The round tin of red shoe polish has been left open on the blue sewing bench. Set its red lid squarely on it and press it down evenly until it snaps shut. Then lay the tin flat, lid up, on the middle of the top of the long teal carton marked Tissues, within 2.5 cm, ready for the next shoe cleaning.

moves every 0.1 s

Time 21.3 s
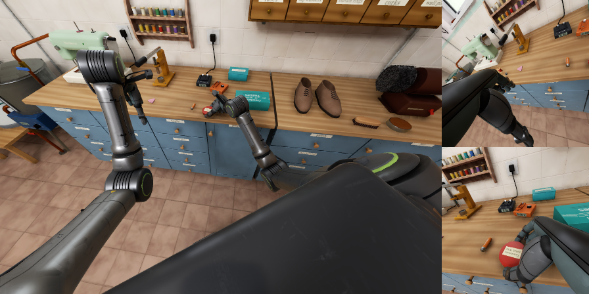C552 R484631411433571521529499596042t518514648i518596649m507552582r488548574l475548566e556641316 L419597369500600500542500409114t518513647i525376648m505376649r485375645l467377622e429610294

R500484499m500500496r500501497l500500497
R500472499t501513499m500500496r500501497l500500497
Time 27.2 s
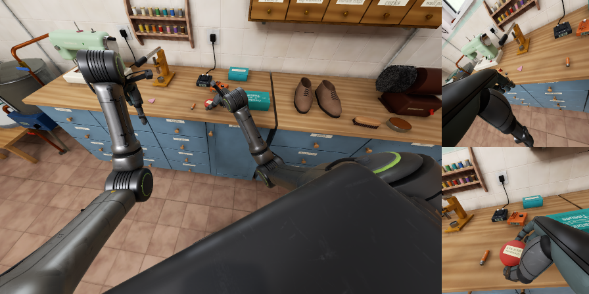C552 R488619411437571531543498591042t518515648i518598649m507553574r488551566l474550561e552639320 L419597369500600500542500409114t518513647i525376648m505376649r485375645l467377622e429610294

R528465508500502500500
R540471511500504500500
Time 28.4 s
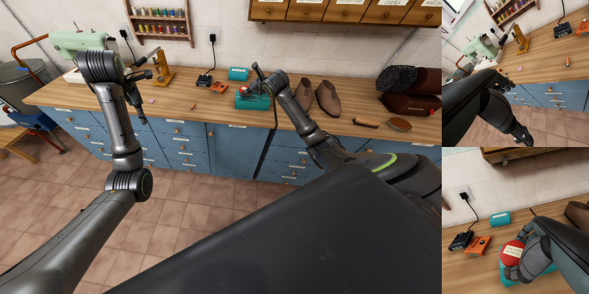C552 R534610426444571542558498581042t518515648i518598649m507553574r488551566l474550561e599619329 L419597369500600500542500409114t518513647i525376648m505376649r485375645l467377622e429610293

R527502507500503500500
R524503506
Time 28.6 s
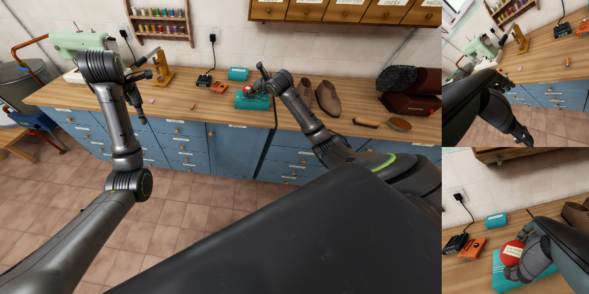C552 R539611427444571543560499580042t518515648i518598649m507553574r488551566l474550561e604616328 L419597369500600500542500409114t518513647i525376648m505376649r485375645l467377622e429610293

R519504504
R515503503
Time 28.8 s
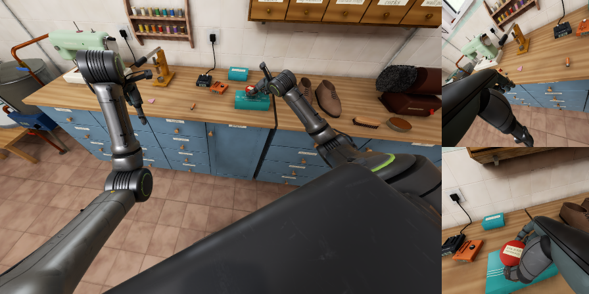C552 R542612428444571543560498580042t518515648i518598649m507553574r488551566l474550561e607615327 L419597369500600500542500409114t518513647i525376648m505376649r485375645l467377622e429610293

R509502502
R504500500
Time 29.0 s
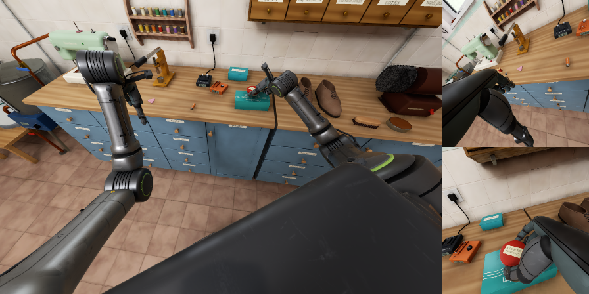C552 R544612429445571543560498580042t518515648i518598649m507553574r488551566l474550561e609614326 L419597369500600500542500409114t518513647i525376648m505376649r485375645l467377622e429610293

hold
hold
R499502499
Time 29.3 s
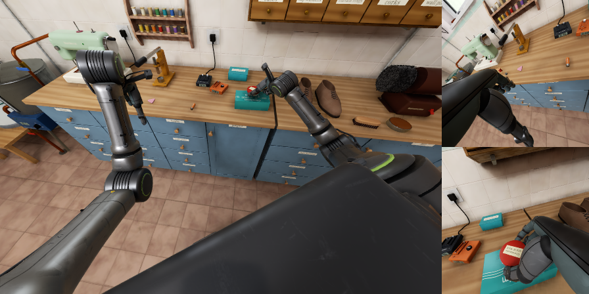C552 R544612429445571543560498580042t518515648i518598649m507553574r488551566l474550561e609614326 L419597369500600500542500409114t518513647i525376648m505376649r485375645l467377622e429610293

R499507499
R499511498
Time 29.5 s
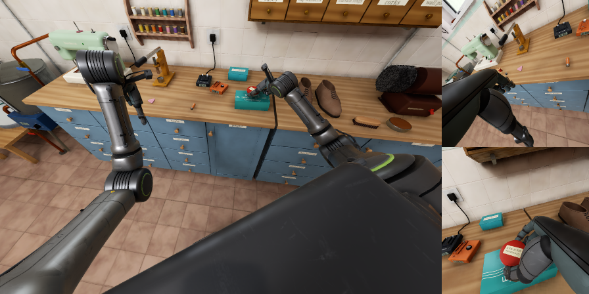C552 R544613429445571543560498580042t518515648i518598649m507553574r488551566l474550561e609614326 L419597369500600500542500409114t518513647i525376648m505376649r485375645l467377622e429610293

R499511498
R500509498
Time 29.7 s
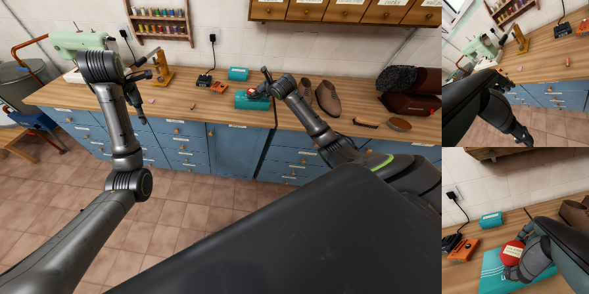C552 R544616429445571543560498580042t518515648i518598649m507553574r488551566l474550561e608616325 L419597369500600500542500409114t518513647i525376648m505376649r485375645l467377622e429610293

R500507498
hold
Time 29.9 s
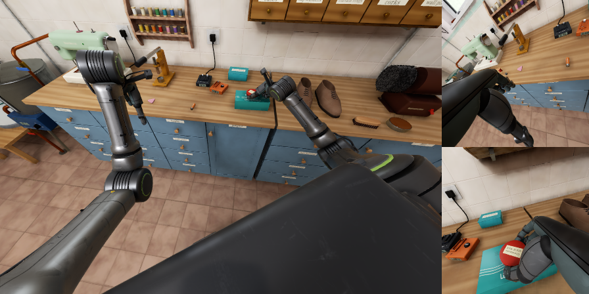C552 R544617429445571543560498580042t518515648i518598649m507553574r488551566l474550561e608617324 L419597369500600500542500409114t518513647i525376648m505376649r485375645l467377622e429610293

R499501499
hold
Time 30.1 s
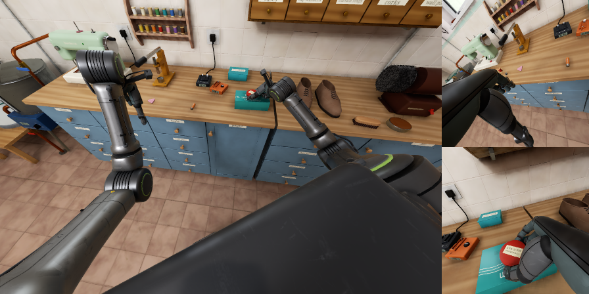C552 R544618428445571543560498580042t518516648i518598649m507553574r488551566l474550561e608617324 L419597369500600500542500409114t518513647i525376648m505376649r485375645l467377622e429610293

hold
R500500499
R500501499
